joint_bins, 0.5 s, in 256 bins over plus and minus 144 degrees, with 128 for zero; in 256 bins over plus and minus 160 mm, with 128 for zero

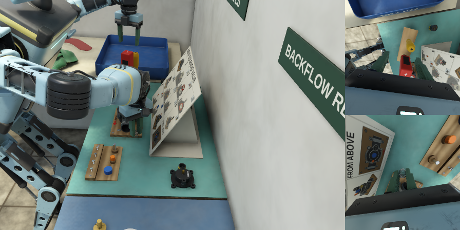R joints 126 39 -108 110 90 -75 120, 474 -166 53, 0 1 -100, -76 -65 0, 18. L joints 135 56 -81 125 -70 102 -36, 389 233 250, 0 0 -100, 95 -32 0, 69. Torso joints 370. Base. Camera 580 -1047 703, 2 84 -54, 100 3 8

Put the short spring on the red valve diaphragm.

131 121 133 130 133 124 112 32 128 128 128 128 128 128 128 160 128 128 128 128
